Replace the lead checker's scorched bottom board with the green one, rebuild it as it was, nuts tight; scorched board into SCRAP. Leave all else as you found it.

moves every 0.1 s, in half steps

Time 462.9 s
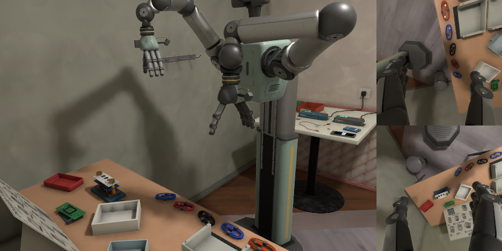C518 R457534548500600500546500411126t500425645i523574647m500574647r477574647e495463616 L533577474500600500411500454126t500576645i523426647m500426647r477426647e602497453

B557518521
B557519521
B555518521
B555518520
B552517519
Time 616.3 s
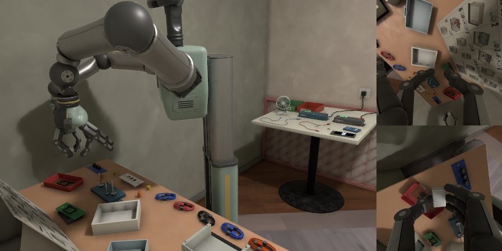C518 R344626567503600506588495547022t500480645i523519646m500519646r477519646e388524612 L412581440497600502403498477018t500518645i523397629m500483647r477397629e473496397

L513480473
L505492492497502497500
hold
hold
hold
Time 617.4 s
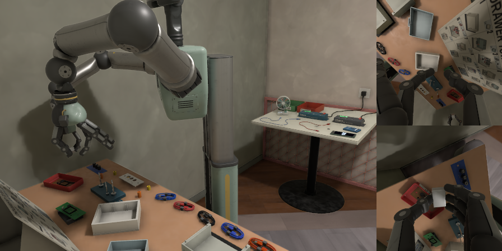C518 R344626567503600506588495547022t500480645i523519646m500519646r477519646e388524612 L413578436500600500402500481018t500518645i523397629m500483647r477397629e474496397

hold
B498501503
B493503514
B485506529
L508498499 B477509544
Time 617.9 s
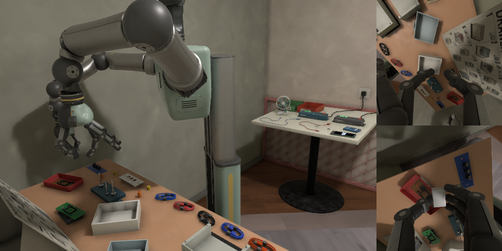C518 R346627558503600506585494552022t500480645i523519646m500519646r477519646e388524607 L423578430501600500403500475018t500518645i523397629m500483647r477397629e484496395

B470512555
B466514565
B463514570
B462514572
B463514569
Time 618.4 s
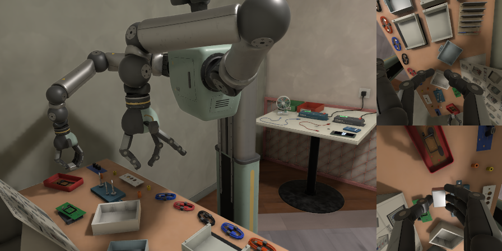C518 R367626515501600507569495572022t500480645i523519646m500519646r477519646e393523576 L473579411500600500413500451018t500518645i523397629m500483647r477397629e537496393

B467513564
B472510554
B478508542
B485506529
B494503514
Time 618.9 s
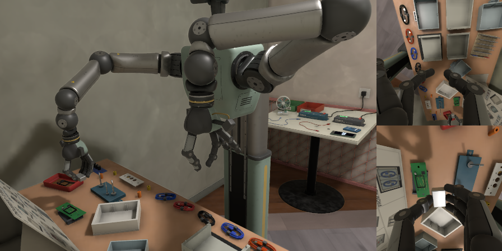C518 R385625492500600507556495582022t500480645i523518646m500519646r477519646e403524553 L507578407500600500422500438018t500518645i523397629m500483647r477397629e577496400

hold
hold
hold
hold
hold
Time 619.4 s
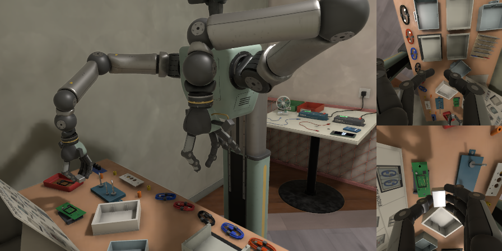C518 R384626492500600507556495583022t500480645i523518646m500519646r477519646e403524552 L506578407500600500422500438018t500518645i523397629m500483647r477397629e579496400

hold
hold
hold
hold
R483498483499500498500
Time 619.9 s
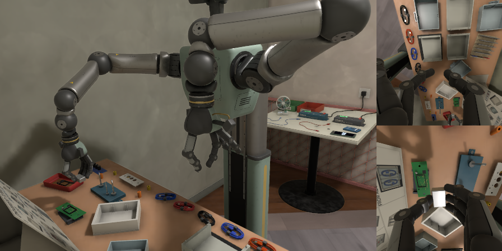C518 R384626491500600507556494582022t500480645i523519646m500519646r477519646e403524552 L506578407500600500422500438018t500518645i523397629m500483647r477397629e579496400

R465502464
R451522450499500496500
R448544447499500496500
R465556464
R486554486498500501500
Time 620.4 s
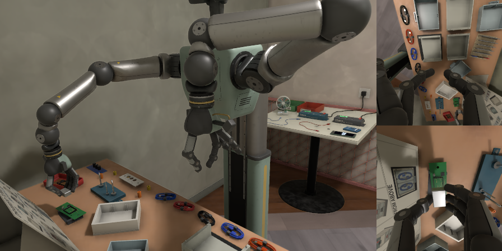C518 R373636480503600506556493582022t500480645i523518646m500519646r477519646e408533534 L506579407500600500422500438018t500518645i523397629m500483647r477397629e579496400

R496534501
hold
hold
hold
R507520506
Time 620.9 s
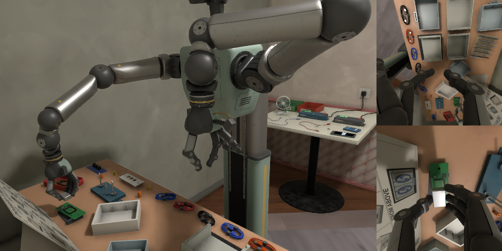C518 R373639480503600505556494582022t500480645i523518646m500519646r477519646e409536532 L507578407500600500422500438018t500518645i523397629m500483647r477397629e579496400

R510542509497502499500
R508554510
R502550506
R503530503
hold
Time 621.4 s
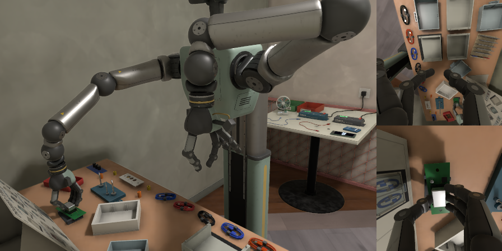C518 R374651481504600504557494582022t500480645i523518646m500519646r477519646e410543532 L506578407500600500422500438018t500518645i523397629m500483647r477397629e579496400

hold
hold
R501500504499498498500
R500504504
hold
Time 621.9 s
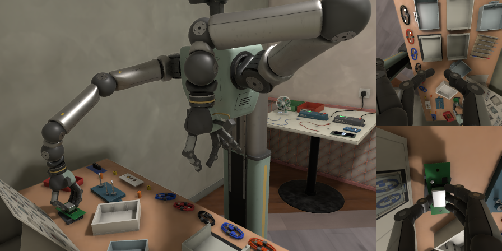C518 R374651481504600504556494583022t500480645i523518646m500519646r477519646e410544531 L507578407500600500422500438018t500518645i523397629m500483647r477397629e579496400

R501502504
R501504504
R501504504
R503502503
R503504503
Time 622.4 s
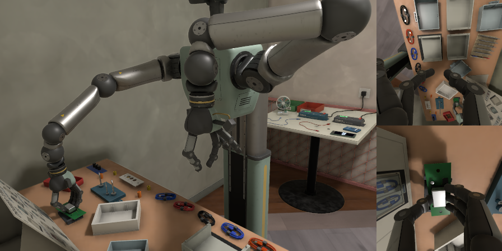C518 R374652480504600504556494583022t500480645i523518646m500519646r477519646e410545531 L507578407500600500422500438018t500518645i523397629m500483647r477397629e579496400

R501506504
R501508504501500497500
R501510504
R501510504502500499500
R501510504502500499500
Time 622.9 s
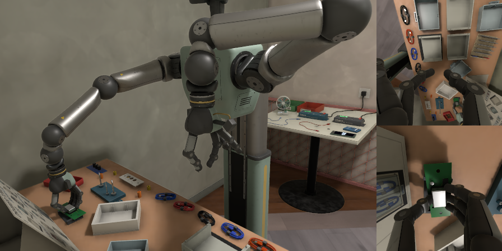C518 R374653480505600505556493582022t500480644i523519646m500519646r477519646e412547529 L507578407500600500422500438018t500518645i523397629m500483647r477397629e579496400

R501514504503500497500
R502516506507500495500
R504516505507500495500
R506520510500500500500t500519492i500490498m500489497r500489497
R505514509493500505500e474500544
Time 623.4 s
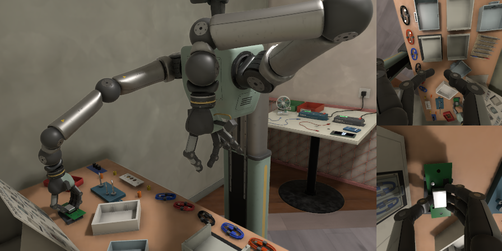C518 R373654480507600507556490582022t500481644i523520646m500520646r477520646e415549524 L507579407500600500422500438018t500518645i523397629m500483647r477397629e579496400

R505506509493500505500e477502541
R505500507496500501500
R504498505
hold
hold
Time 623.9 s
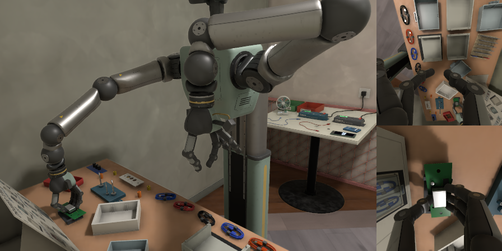C518 R374653480504600504556494582022t500480644i523519646m500520647r477519646e411548531 L506579407500600500422500438018t500518645i523397629m500483647r477397629e579496400

hold
R501482504
R501462504
R499442503
R503428503
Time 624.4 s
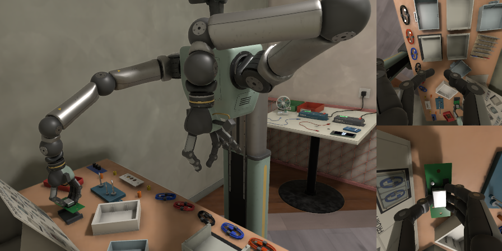C518 R373645481504600504556494582022t500480644i523519647m500520647r477519646e409543533 L506578407500600500422500438018t500518645i523397629m500483647r477397629e579496400

R505414507
R509408513499502498500
R524422536500504500500e480440555
R543444561500506500500e477444580
R555472577502508499500
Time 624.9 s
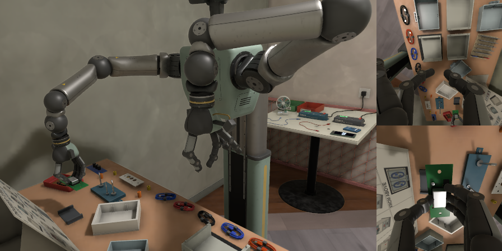C518 R380625490504600504559495580022t500481644i523519647m500520647r477519646e403527549 L507578407500600500422500438018t500518645i523397629m500483647r477397629e579496400

R559490582501510497500e485480585
R562498583501510497500e491482583
R561500581500510500500e496488579
R561508580500508500500
R553518572502508499500
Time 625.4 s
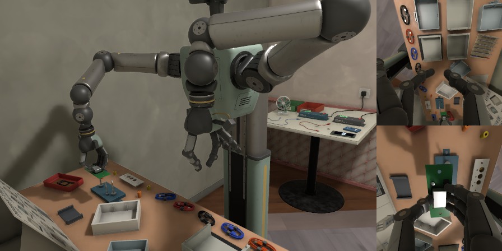C518 R396626512504600504566495575022t500481644i523519647m500520647r477519646e401524573 L507578407500600500422500438018t500518645i523397629m500483647r477397629e579496400

R536532550
R518540523
R507528508
R503510501
hold
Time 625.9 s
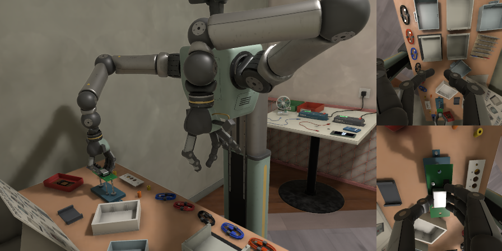C518 R400633516505600505567494574022t500481644i523519647m500520647r477519646e401528578 L506579407500600500422500438018t500518645i523397629m500483647r477397629e579496400

Ri500489496m500488496r500490497
R501498504
R501506504500498500500
R501512502500494500500
R501512502
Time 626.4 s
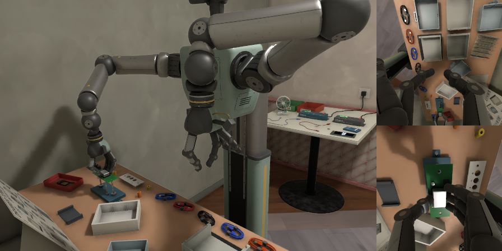C518 R400635516504600505565493576022t500481644i523519647m500520647r477519646e401528578 L506578407500600500422500438018t500518645i523397629m500483647r477397629e579496400

R501510502
hold
hold
hold
R501514502
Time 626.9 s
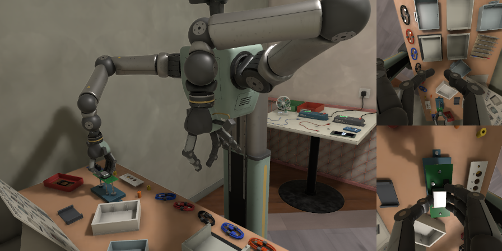C518 R400636516504600505565494576022t500481644i523519647m500520647r477519646e401529577 L506578407500600500422500438018t500518645i523397629m500483647r477397629e579496400

R501532502
R503540501
R503538501
R503540501
R501536502
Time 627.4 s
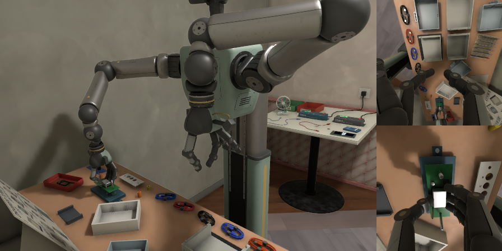C518 R400647516505600505565493576022t500481644i523519647m500520647r477519646e400535575 L506578407500600500422500438018t500518645i523397629m500483647r477397629e579496400

R501528504
R501516502
R503506501
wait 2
R501498502
Rt500514495i500492497m500491497r500493498
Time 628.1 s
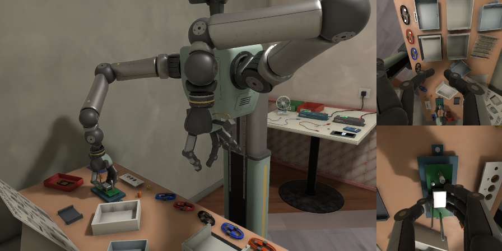C518 R400651516505600505565494576022t500481644i523519647m500520647r477519646e401537574 L506578407500600500422500438018t500518645i523397629m500483647r477397629e579496400

Rt500505498i500497499m500497499r500497499
Rt500499500i500501500m500501500r500501500
hold
Rt500499500i500501500m500501500r500501500
Ri500501500m500501500r500501500
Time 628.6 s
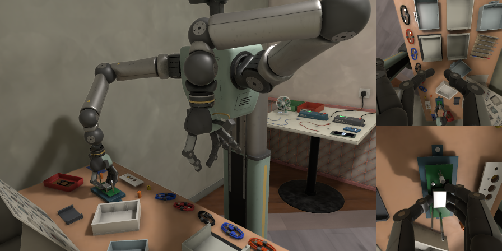C518 R400651516505600505565494576026t500478644i523520647m500522647r477521647e401537574 L506578407500600500422500438018t500518645i523397629m500483647r477397629e579496400

Rt500497500i500503500m500503500r500503500
Rt500496500i500505500m500504500r500504500
hold
hold
R501496502
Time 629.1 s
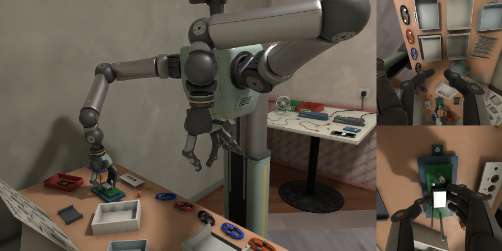C518 R400651516505600505565494576034t500475644i523525647m500526647r477525647e401537574 L506578407500600500422500438018t500518645i523397629m500483647r477397629e579496400

R501480502t500498501i500501500m500500499r500501500e499484496
R503460501
R503450501
R500448500
R501450502
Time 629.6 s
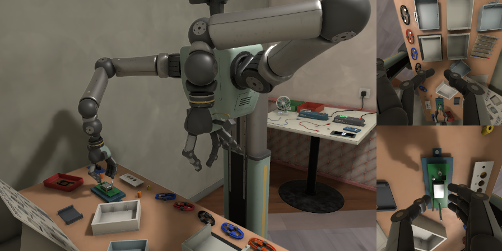C518 R400641516504600504565494576035t500473645i523526647m500526646r477525647e401531576 L507578407500600500422500438018t500518645i523397629m500483647r477397629e579496400

R503456501
R502474499
R500490500
R501498502
hold
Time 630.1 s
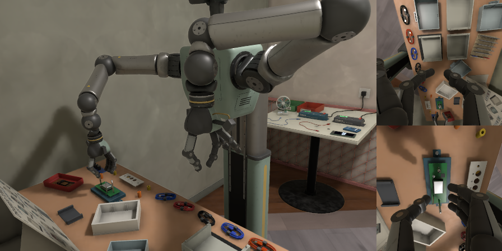C518 R400635516504600505565494576036t500473645i523526647m500526646r477525647e401529578 L506578407500600500422500438018t500518645i523397629m500483647r477397629e579496400

R505498502t500502500i500498500m500499501r500498500
R516488498500496500500t500501500i500499500m500501501r500499500
R532480494500492500500t500505499i500497500m500499500r500498500
R557482487500488500500t500502500i500498500m500498500
R579492482500484500500i500499500
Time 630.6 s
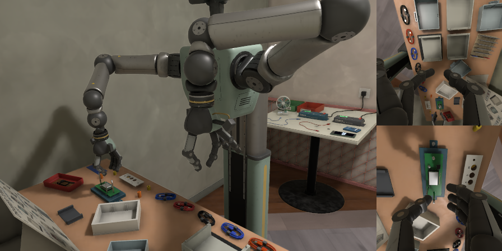C518 R409632514504600505560494580032t500476645i523523647m500525647r477523647e401527577 L506578407500600500422500438018t500518645i523397629m500483647r477397629e579496400

R591496480500480500500m500497500r500499500
R593498479498480501500m500498500e499496453
R591504480498480501500
R589512481500482500500
R573536485500484500500
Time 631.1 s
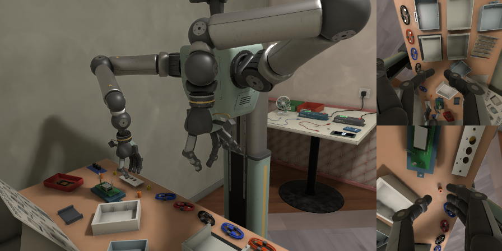C518 R433634508502600505544494590030t500475645i523523647m500523647r477523647e401528563 L507579407500600500422500438018t500518645i523397629m500483647r477397629e579495400

R552556491500488500500
R529560497
R509548501
R501528504
R500508504
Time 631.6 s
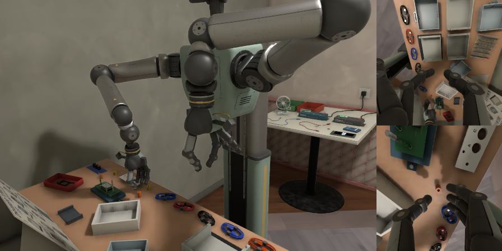C518 R438646507502600506541494591030t500475645i523523647m500523647r477523647e402538556 L506578407500600500422500438018t500518645i523397629m500483647r477397629e579495400

hold
hold
R498512501
R498528501
R499536503
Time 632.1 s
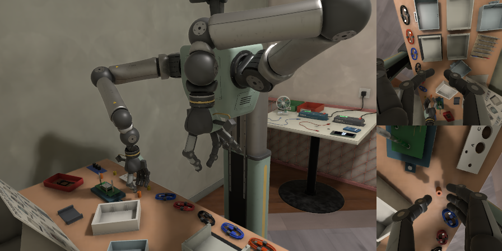C518 R438650507502600506541494591030t500475645i523523647m500523647r477523647e402540556 L507578407500600500422500438018t500518645i523397629m500483647r477397629e579495400

R501534502
R501526502
R501518502
hold
hold
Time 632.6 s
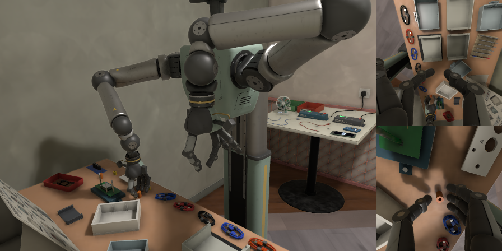C518 R437656507502600505541494591030t500475645i523523647m500523647r477523647e403544555 L507578407500600500422500438018t500518645i523397629m500483647r477397629e579495400

hold
R501500502t500504500i500496500m500496500r500496500
Rt500507500i500493500m500493500r500493500
R501498502500498500500t500505500i500490500
R501498502t500506500i500495500m500495500r500495500
Rt500505500i500495500m500495500r500495500
